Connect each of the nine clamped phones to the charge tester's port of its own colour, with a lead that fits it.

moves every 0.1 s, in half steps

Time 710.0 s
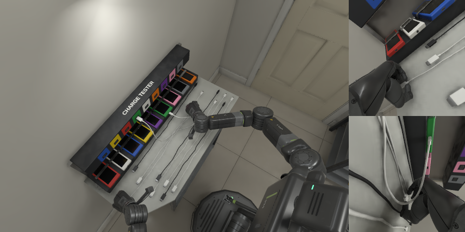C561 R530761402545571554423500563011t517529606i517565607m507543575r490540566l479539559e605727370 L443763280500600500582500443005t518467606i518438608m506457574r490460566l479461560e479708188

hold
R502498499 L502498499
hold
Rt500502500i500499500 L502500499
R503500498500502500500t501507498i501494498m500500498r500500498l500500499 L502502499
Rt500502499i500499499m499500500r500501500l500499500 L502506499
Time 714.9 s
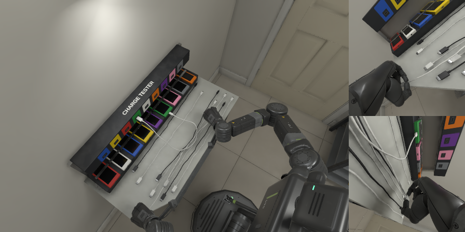C561 R553748385545571555423500564004t517534606i518561607m507545563r490543556l478542551e621724373 L467749265499600500582501443000t517461606i519446608m506455563r490457556l478458551e484702172

R529468476t501510495i502491495e509472513 L534472479t501491496i502509495
R524468479i502490495e504426531 L531470482t501495498i501506497m500499500
R522464486e501400538 L523464487i500505497
R517460493t501511494e499404532 L514458493i499505497
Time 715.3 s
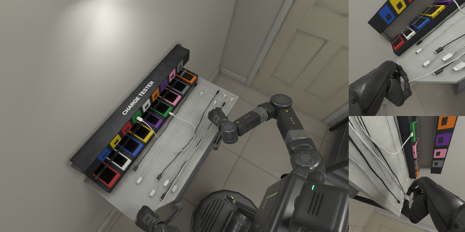C561 R557742382545571555423500564004t518534606i518561608m507545563r490543556l478542551e622713378 L472743262500600500582500443000t518461606i520446608m506455563r490457556l478458551e485699169

R509470496e497442517 L505468497
R502482499e496474508
Rt501508496i501492496e498494501 L500496500
Rt500505498i500495498
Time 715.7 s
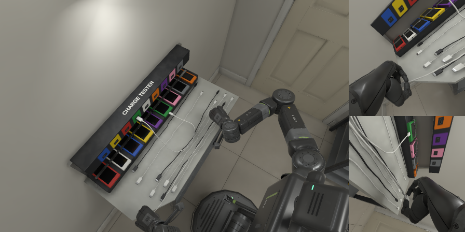C561 R558739381545571554423500564004t518534606i518561608m507545563r490543556l478542551e622705380 L473740262500600500582500443000t517461606i519446609m506454563r490457556l478458551e484698169

hold
hold
Ri501495498
L500500500
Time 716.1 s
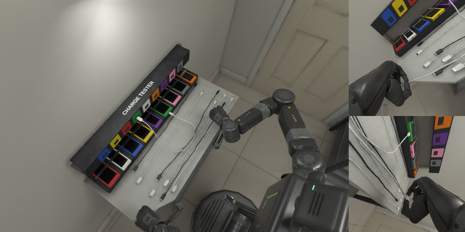C561 R558739381545571554423500564004t517534606i518561608m507545563r490543556l478542551e622705380 L473741262500600500582500443000t517461606i519446609m506454563r490457556l478458551e484698169

hold
hold
hold
B500499500
